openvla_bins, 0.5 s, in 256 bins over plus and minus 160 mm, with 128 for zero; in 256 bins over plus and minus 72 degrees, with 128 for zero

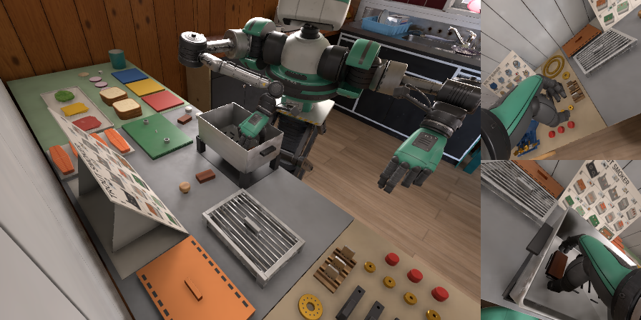R 40 -30 890, -5 76 64, -74 40 -54, 75, tips 15 2 124, 24 92 125, 7 92 125, -10 41 62, -21 40 56. L 355 51 601, -6 76 65, 73 -41 55, 30, tips 15 -24 124, 24 -69 125, 6 -69 125, -10 -40 66, -21 -39 59. Base. Camera 638, 7 -76 -65

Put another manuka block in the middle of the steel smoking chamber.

130 85 91 128 128 128 198 128 129 128 128 128 128 128 128 128 128 128 129 128 128 129 128 128 128 128 128 128 79 128 128 128 128 128 128 128 128 128 128 128 128 128 128 128 128 128 128
